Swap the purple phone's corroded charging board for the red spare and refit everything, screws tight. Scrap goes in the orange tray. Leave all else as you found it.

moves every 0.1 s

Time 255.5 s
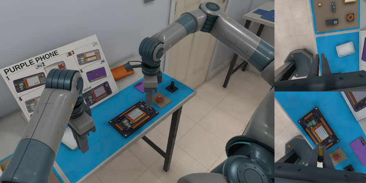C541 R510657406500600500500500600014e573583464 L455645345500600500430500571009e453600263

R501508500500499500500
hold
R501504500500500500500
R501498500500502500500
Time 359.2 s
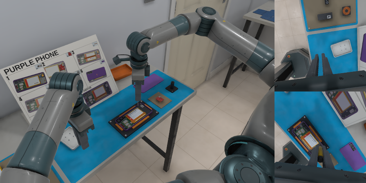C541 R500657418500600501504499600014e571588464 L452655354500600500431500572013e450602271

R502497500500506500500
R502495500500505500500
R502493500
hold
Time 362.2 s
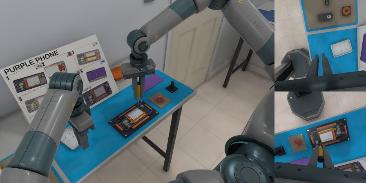C541 R500656418500600500402500478014e573552444 L452655354500600500431500572013e450602271

R502499500501572500500
R501499500501568500500
R501502500500548501500
R501506500500521501500
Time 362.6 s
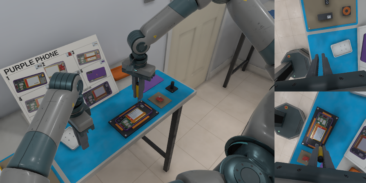C541 R499656418500600500416500555014e571544433 L452654354500600500431500572013e450602271

R502506501500483500500
R502503500500453500500
R502502500500434500500
R502502500499427499500
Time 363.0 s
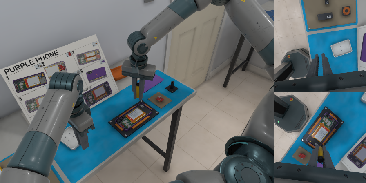C541 R500657418500600501402500519014e572548438 L452654354500600500431500572013e450602271

R501502500500426499500
R501502500500425499500e499529527
R501502500499426500500
R501502500499426500500
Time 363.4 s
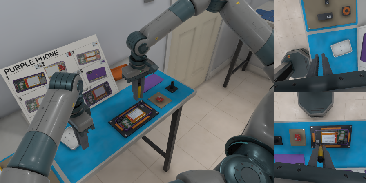C541 R499657418500600501424501435014e572557448 L452654354500600500431500572013e450602271

R501502500499426500500
R501502500500426500500e498527517
R501502500500426500500
R502502500500426500500
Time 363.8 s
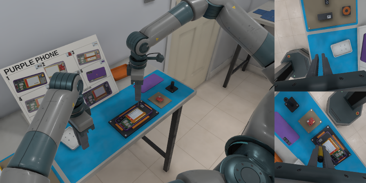C541 R499657418500600501503501400014e573565454 L452655354500600500431500572013e450602271

R502502500500426500500e498525513
R502502500500426500500
R502502500500427499500
R501502500500428499500e496522508
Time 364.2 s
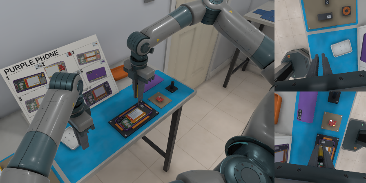C541 R500657418500600501580501440014e572573459 L452654354500600500431500572013e450602271

R501502500500429499500
R501502500499430500500
R502502500499430500500e498520507
R502502500499430500500
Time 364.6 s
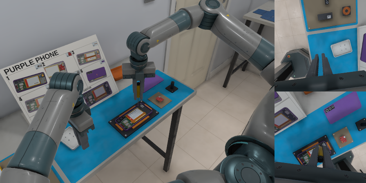C541 R500657418500600500598500521014e572579461 L452654354500600500431500572013e450602271

R502502500500430500500
R501502500500429500500
R501502500500429500500e497516503
R501502500500429500500
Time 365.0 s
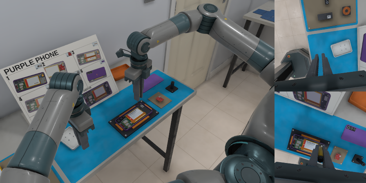C541 R500657418500600500548500588014e572585463 L452654354500600500431500572013e450602271

R501502500500443500500
R501502500500465500500
hold
hold
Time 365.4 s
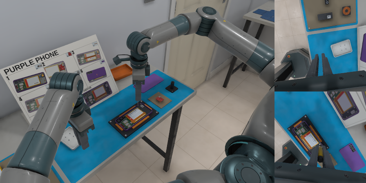C541 R500657418500600500499500600014e571588464 L452654354500600500431500572013e450602271

hold
hold
R502500499500502500500
R502499499500504500500
R502498499500506500500
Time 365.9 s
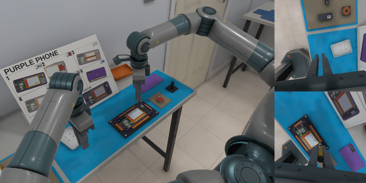C541 R500657418500600500499500600014e571587464 L452655354500600500431500572013e450602271

R501498500500506500500
R501497500500506500500
R501497500500506500500
R502495500500505500500
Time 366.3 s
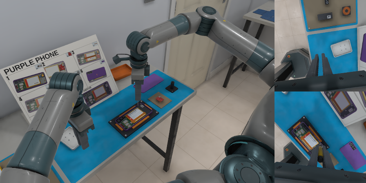C541 R500657418500600500506500600014e571587464 L452654354500600500431500572013e450602271

R502493500
hold
R501496500
hold
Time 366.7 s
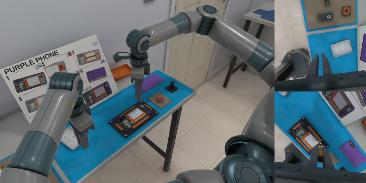C541 R500655418500600500509500600014e572586463 L452654354500600500431500572013e450602271

hold
R505489502
R510478504 L503499501500500500496
R519463510e518478507 L508500508
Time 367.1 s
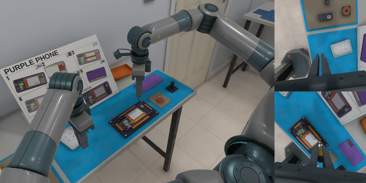C541 R501651419500600500509500600014e573584464 L452655355501600500431500572008e450602271

R528456515500501500500 L514501517
R542463524500503500500 L524504531e493494533
R554478530500506500500 L532506542
R561491534499508500500 L538508550
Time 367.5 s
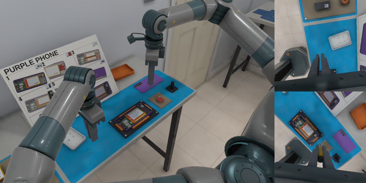C541 R516640427499600501513499599014e586577470 L460656365500600500431500572008e448601280

R564496536499509499500e562500532 L541508554
R565499536500509499500e564502529 L541508554
R565500535500508499500e566503525 L542509554
R565500535500508499500e568507522 L542509554
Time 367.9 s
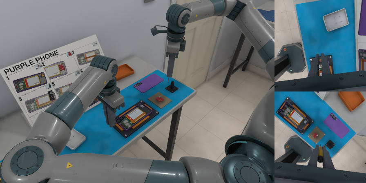C541 R538639439499600500523500597014e609577481 L474660384500600500431500572008e447600302

R565499536500508499500e569509518 L542509555
R565499536500508499500e571511515 L542508555
R564500535500508499500e571513511 L541509554
R563500534500508499500e571513506 L541510552
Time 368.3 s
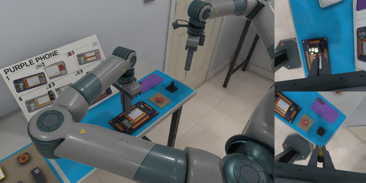C541 R560639452499600500533500595014e635580486 L489663404500600500431501572008e450600325

R560500533500508499500 L538511549
R549499527500507499500 L531511540
R537499519500505499500 L522510529
R520499510 L512507515
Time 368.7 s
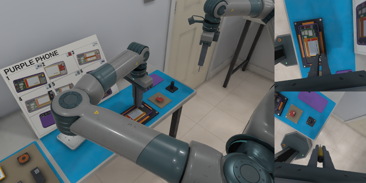C541 R577640461499600499540501592014e656585486 L499667417500600500431500572008e456601343

R509499503
hold
hold
L500499499
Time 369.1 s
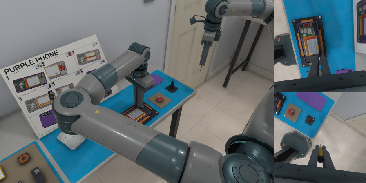C541 R578640461500600500540500592014e658586486 L500668418500600500431500572008e457602345

R500499499
hold
R499498498
R498498498 L498499498
R498498498
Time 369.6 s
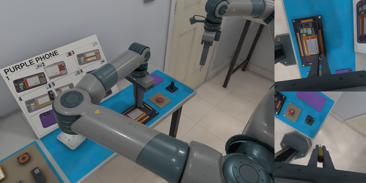C541 R578639461500600500540500592014e658586486 L500668418500600500431500572008e456602345

hold
hold
hold
L500501499
L500503499
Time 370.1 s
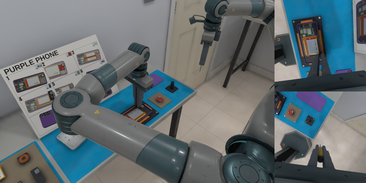C541 R578639461500600500540500592014e658586486 L500668418500600500431500572008e456602344

L500505498
L500504498
hold
L500500499
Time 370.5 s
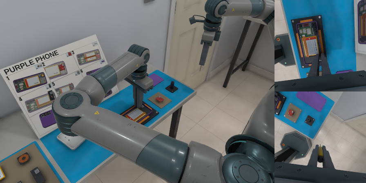C541 R578639461500600500540500592014e658586486 L500669418500600500431500572008e456603344

L500500499500500501497
hold
hold
hold
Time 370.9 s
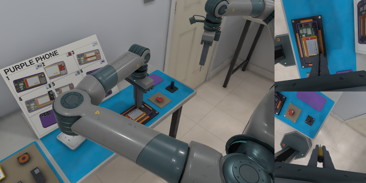C541 R578639461500600500540500592014e658586486 L500669418500600500431500572003e456603345

L500499499
L500497499500499500496
L500495499
L500494499
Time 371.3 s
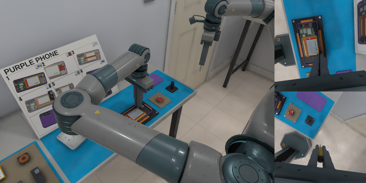C541 R578639461500600500540500592014e658586486 L500669418500600500430500572003e457603345

L500494499500500500508
hold
hold
hold
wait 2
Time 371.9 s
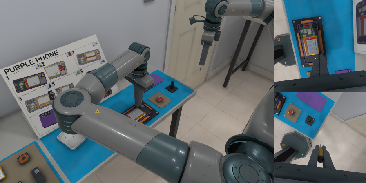C541 R578639461500600500540500592014e658586486 L499668418500600500430500572001e457602345

L500499499500500500509
hold
hold
hold
L500499498500502500500
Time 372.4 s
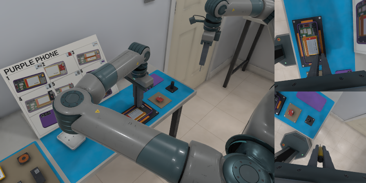C541 R578639461500600500540500592014e658586486 L499668418500600499430500572009e457602345

L500499498500509500500
L500499498500519500500
L500500499501532500500
L500499499501542500500
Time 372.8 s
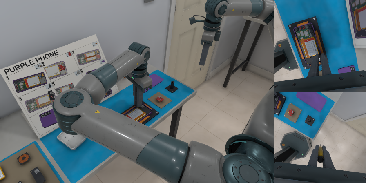C541 R578639461500600500540500592014e658586486 L499668418500600500446500584009e457603345

L500499499500547500500
L500499498500546500500
L500500498500538500500
L500500499500528500500
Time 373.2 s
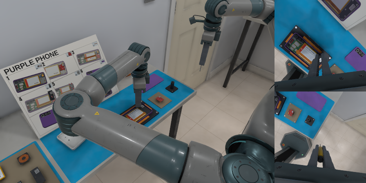C541 R578639461500600500540500592014e658586486 L499668418500600500497500600009e456604345

L500499499500515500500
hold
hold
hold
L501501499
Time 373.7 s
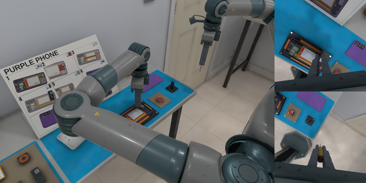C541 R578639461500600500540500592014e658586486 L499668418500600500510500599009e456604345

L501503499500501500500
L501505499
L500504499
hold
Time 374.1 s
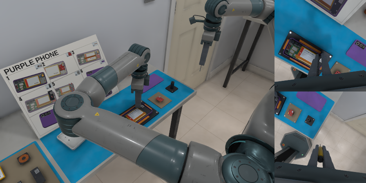C541 R578639461500600500540500592014e658586486 L500669418500600500511500599009e456605345

L500502498500499500497
hold
L500502498500500500497
hold
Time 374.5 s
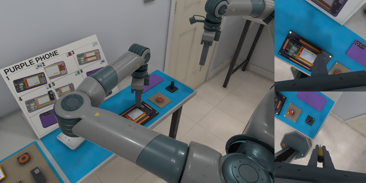C541 R578639461500600500540500592014e658586486 L500669418500600500511500599000e456605345

hold
hold
L500499499
hold
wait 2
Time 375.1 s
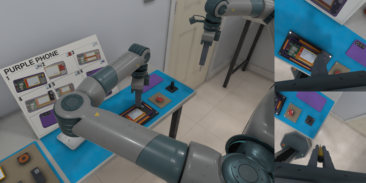C541 R578639461500600500540500592014e658586486 L500669418500600500511500599000e456605345

R497498497500523500500 L500499499501500500510
R493498494500546500500
R487499490500561500500e485485498 L500499498500500500500
R481499487500564500500e479480497 L500497498
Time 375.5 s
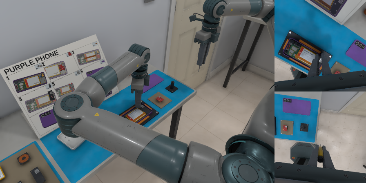C541 R575639460500600500580500560014e655584486 L500669418500600500511500599010e456605345

R474500484500564500500e473475496 L500490498
R469500481500565500500e466474495 L500481498500499500503
R464501478500565500500e460470492 L496469493
R460502476500565501500e455470489 L491460487500498500500
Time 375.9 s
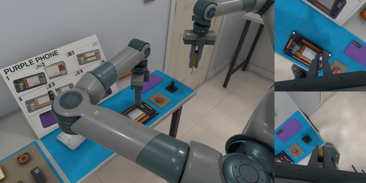C541 R563640454501600500599499485014e644574484 L499662417500600500510500599013e456602345

R456503474501565501500e451471487 L482464474500492500500
R453503472500565501500e447474485 L473477461500485500500
R450504470500565501500e443476482 L465491451500479500500
R447505469500566501500e440477478 L461497446500478499500
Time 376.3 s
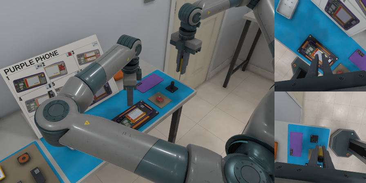C541 R547642444501600500559499420014e626564479 L489654404500600500492500600013e452597332

R446506468500567501500e439477474 L460499444500478499500
R446507468500568501500e439478469 L461499444500479500500
R447508468500568501500 L461499444499479500500
R449508469501568501500 L461499445499479500500
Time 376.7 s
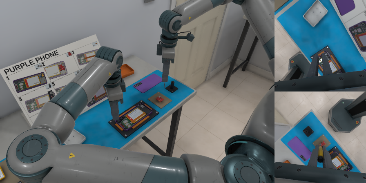C541 R527644434501600499482500402014e605555469 L475654385500600501467500594013e447598308

R451509471501568501500 L461499445499478500500
R453510473500568501500e449486458 L461499445499478501500
R457511475500568501500 L462499446499479501500
R461511477500568501500 L463499448499480500500e508504444
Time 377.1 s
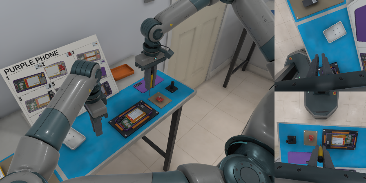C541 R511648424501600500415500447014e587550454 L460654366500600500443500582013e447601286

R467512480500568501500 L469499455500483500500
R473513483500568501500 L476499465500486500500
R480514488500568500500 L485499478499491501500
R486515492500568500500 L493499489
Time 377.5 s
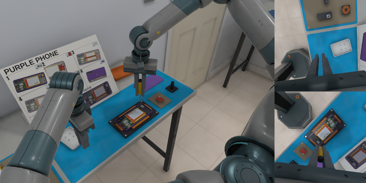C541 R501653418500600499404501526014e575546440 L452654354500600500431500572013e450602271

R492512495500553500500
R497506498501531501500
hold
R502499500
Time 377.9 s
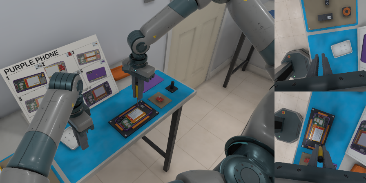C541 R499656418499600500420500560014e571544433 L451655354500600500431500572013e450602271

hold
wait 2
R502499500 L502498500
R503499501 L503498501
hold
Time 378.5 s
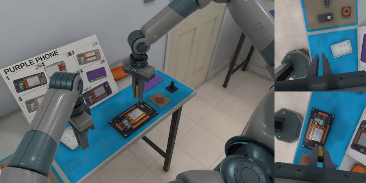C541 R499656418500600500420500560014e571544433 L452654354500600500431500572013e450602271

hold
R502499500
hold
R502499500500501500500
hold
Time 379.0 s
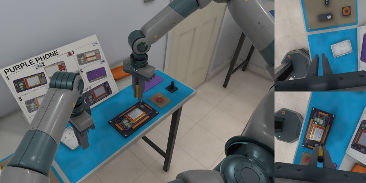C541 R500656418500600500420500560014e572544433 L452654354500600500431500572013e450602271

R502501500
R502503500
R502505499
R501506500500494500500
